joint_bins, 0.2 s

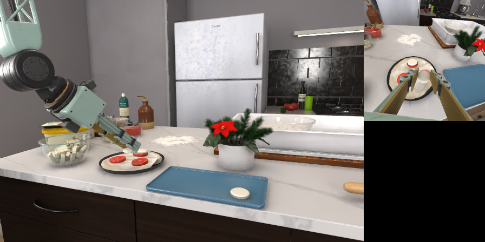R joints 65 35 138 130 44 7, 487 -556 89, 71 -26 -65, -34 -94 1, 42. Torso joints 161. Base. Camera -153 -986 286, 92 35 -17, 36 -93 -2

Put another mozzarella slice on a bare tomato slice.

118 127 137 136 131 121 61 128 128 128 128
